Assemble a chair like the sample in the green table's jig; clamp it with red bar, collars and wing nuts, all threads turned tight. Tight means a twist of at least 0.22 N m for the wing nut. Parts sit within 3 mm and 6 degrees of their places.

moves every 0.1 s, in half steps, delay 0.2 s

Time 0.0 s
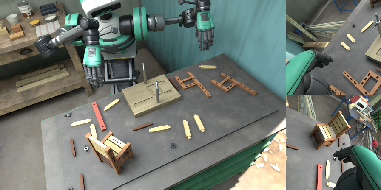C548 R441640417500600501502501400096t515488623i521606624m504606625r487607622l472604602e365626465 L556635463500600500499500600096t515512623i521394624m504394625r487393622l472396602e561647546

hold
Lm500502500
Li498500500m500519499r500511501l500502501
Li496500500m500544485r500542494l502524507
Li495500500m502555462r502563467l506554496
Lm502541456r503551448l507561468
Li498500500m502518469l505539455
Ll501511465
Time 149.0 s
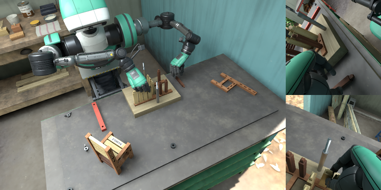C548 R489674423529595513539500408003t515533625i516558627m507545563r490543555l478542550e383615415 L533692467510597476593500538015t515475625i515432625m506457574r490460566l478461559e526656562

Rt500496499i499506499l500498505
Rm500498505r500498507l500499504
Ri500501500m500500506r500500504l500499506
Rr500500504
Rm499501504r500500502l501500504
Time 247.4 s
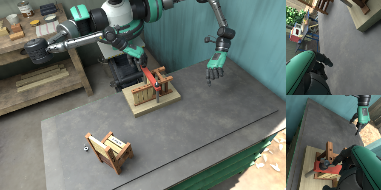C548 R479656452500600500600500499030t515517624i515582626m506543574r491540566l478539559e371614438 L574670430523593471578500563054t515500625i515406626m506456574r490459566l479461559e574605538

R489500535i500492500e494492504
R501500538i501492500e508486497
R516500538i502493499
R526500531i502495499
R535500515
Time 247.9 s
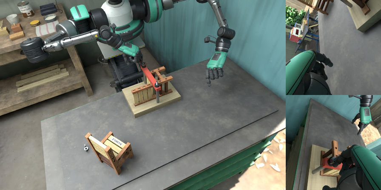C548 R474656457500600500600500498028t515517624i513578625m506543574r491540566l478539559e367613440 L574670430523593471578500563054t515500625i515406626m506456574r490459566l479461559e574605538

R539500502i501501501
R534500487i501503501
R526498476i500505501
R515486480i499506501
R506474492500494500500t500503501i499500501
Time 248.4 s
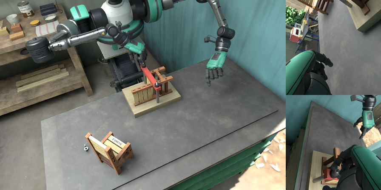C548 R481656460500600500600500498025t515517624i516570625m506543574r491540566l478539559e375612436 L574670431524593471577500563054t515500625i515406626m506456574r490459566l479461559e574605538

R510474493498460499500t500508500i499496500
R516486489497424501500t500511500
R513496490499402502500t500505500i500494500
R507502494500404500500t500504500i500495500
R503510499501436498500t500501500i500498500
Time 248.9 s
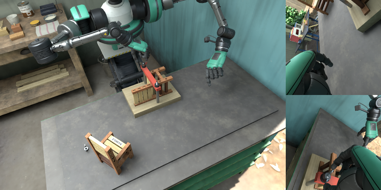C548 R484652457500600499599500516020t515522624i516571626m506543574r491540566l478539559e380613434 L574669431523593471578500563054t515500625i515406626m506456574r490459566l479461559e574605538

R499516502498472499500t500506499i500494499m500500499r499500499l501500499
R497514501t500499500i500499500m500501500r499500500l501500500
Rt500504499i500495499m500500499e497494501
Rt499500500i499501500m500500501l500500501
R500498500
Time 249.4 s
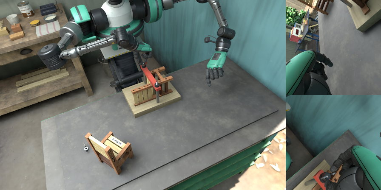C548 R486654456500600500575500566009t515529624i516564625m506543574r490540565l479539559e387619432 L574670430523593471578500563054t515500625i515406626m506456574r490459566l479461559e574605538

R499500502500508500500t500499501
R499504502502544501500
R499510502503582499500
R499508502501600498500
R499502502501602498500e475460511
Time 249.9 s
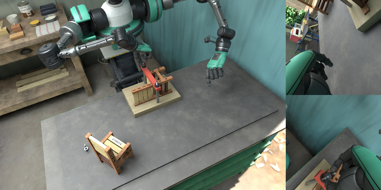C548 R486655456499600500582501557010t515529624i515564625m506543574r490540566l479539560e385618432 L574670430523593471578500563054t515500625i515406626m506456574r490459566l479461559e574605538

R501500503503602499500
R502502501503604497500
R502502501503608499500
R502500501503612499500
R502500501502616501500
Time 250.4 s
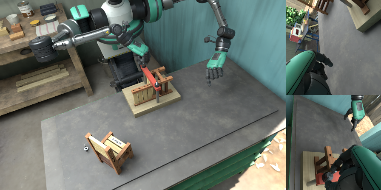C548 R485657456499600500596501472011t514528625i515565625m506544575r490540566l479539560e381609434 L574670431523593471578500563054t515500625i515406626m506456574r490459566l479461559e574605538

R504500502502618501500t502501499e624462501
R504502502502618501500e625448514
R503502503501616503500e619420537
R501500503503616503500e607404559
R501502503503618503500e593410567
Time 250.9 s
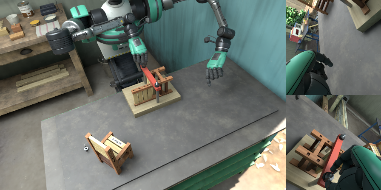C548 R486657456501600501528501404011t514528624i515565625m506544575r490540566l479539560e406600433 L574670430523593471577500563054t515500625i515406626m506456574r490459566l479461559e574605538

R501502503503618503500t502500500e581428569
R499502502503618503500t502504500i501495499m500500499r500500499l500500499e571440571
R499498502501576503500t502508498i501490497m500500497r500500497l501500497e543448561
R501494503500486500500t502506499i501493498e497460531
R498490504500408500500t502504499i500495499m500500497r500500497l501501497e450480493
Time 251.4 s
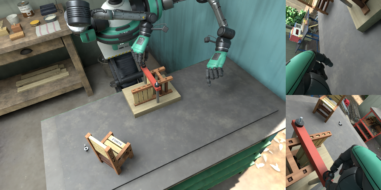C548 R486657456500600500433500426010t514529624i516565625m506544574r490540566l478539560e428580449 L574670431523593471577500563054t515500625i515406626m506456574r490459566l479461559e574605538

R498484504500376500500t502503500i500495499m500500497r500500497l501500497
R501486503498386499500t501502500m500500497l500500498
R502490501498418499500t500495501i499504501m500500502r500501503l500500504
R501494503498444499500t500495501m500500502l500501504
R499496502498456499500m500500502
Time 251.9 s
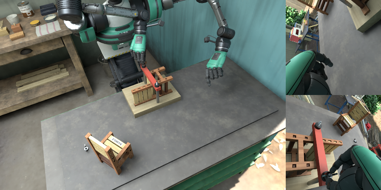C548 R485655456500600500485500401003t515534623i516559624m506544569r490540561l479539555e417575449 L574670431523593471578500563054t515500625i515406626m506456574r490459566l479461559e574605538

R499496502500458500500m500500502r500500502l500500501
R498494499500460500500m500500502e458508490
R498492499500444500500m500500502r500499501
R500490500498414499500e406530480
R498490499498390499500e388554477
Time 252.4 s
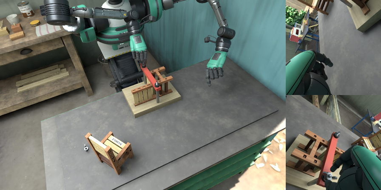C548 R486654456499600500524500403010t515529624i515565625m506544573r490541566l479540559e406577445 L574670431523593471578500563054t515500625i515406626m506456574r490459566l479461559e574605538

R496492498498386499500e394562482
R496496498498392499500e415564484
R499498497498400499500
R501498498498404499500
R501498498500406500500e487590470
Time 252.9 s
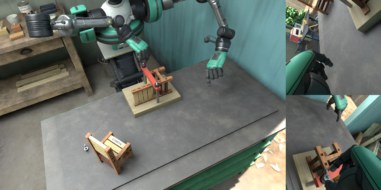C548 R485652456499600500591501459010t515529624i515565626m506544574r490540566l478540559e383588441 L574670430523593471578500563054t515500625i515406626m506456574r490459566l479461559e574605538

R499500497500402500500e513616462
R498504495500396500500e539618462
R499510497499386502500
R500516500499390502500
R501520503500462500500
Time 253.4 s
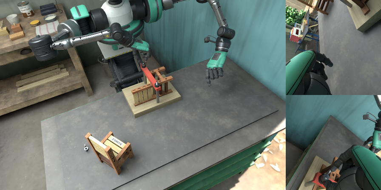C548 R485652456500600500590500543010t515529624i515565626m506544574r490540566l478540559e382611434 L574670430523593471577500563054t515500625i515406626m506456574r490459566l479461559e574605538

R502520501500554500500
R497512501501604498500
R496506500502608496500e443458521
R498504499501602498500
R503504499500602500500t506500501i500497500
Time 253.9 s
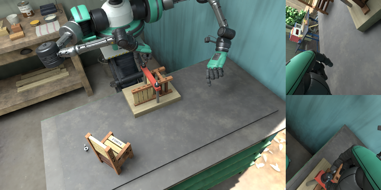C548 R486656457499600500587501549011t512528624i515566626m506544574r490540566l478540559e383616433 L574670431523593471578500563054t515500625i515406626m506456574r490459566l479461559e574605538

R503504499501600498500t507500501i499497499e511452505
R501504498501582498500t509501501i499497499
R498500499500488500500t512502501e500506500
R498500499499460502500t513503500
R497500497t514503500
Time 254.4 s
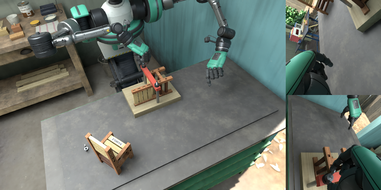C548 R486656457500600500597500474012t508527624i516565626m506544574r490540566l478540559e381605435 L574670431523593471577500563054t515500625i515406626m506456574r490459566l479461559e574605538

Rt511504499i499498499
hold
R499500502500498500500t511501499i498500499
R497500501500468500500t512501499i498501500
R496498500497432501500i498501500
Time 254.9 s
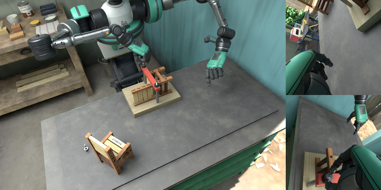C548 R486656456499600500599501487012t513527625i516565625m506544574r490540566l478540559e380608435 L574670430523593471578500563054t515500625i515406626m506456574r490459566l479461559e574605538

R496488498498426499500t511501500
R498468499498456499500i499501500
R486456483t502497500i499504500
R461460450500504500500t495495500i500504500
R436474417500510500500t491495500e431504526
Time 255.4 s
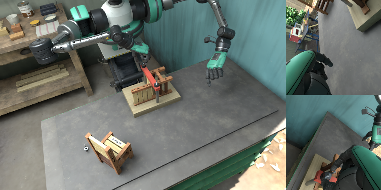C548 R485654456500600500596500529012t524528624i515567625m506544574r490540566l478540559e380612434 L574670430523593471578500563054t515500625i515406626m506456574r490459566l479461559e574605538

R422486400500512500500
R420490394500512500500
R421492397499512502500t498500500
R421492397499512502500
R421492397499512502500e463506525
